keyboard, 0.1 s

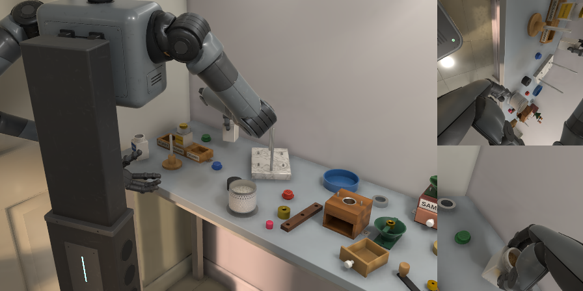R 46 707 1606, 0 100 0, 38 0 93, 43, tips 17 16 124, 26 76 125, 6 76 124, -13 41 57. L -215 675 1212, 93 -35 -12, -37 -90 -24, 96, tips 17 13 122, 29 -106 123, 6 -107 125, -18 -107 121. Base. Camera 818, 0 45 90, 100 0 0

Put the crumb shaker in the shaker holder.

R> a6 r2 s4 q10 x15
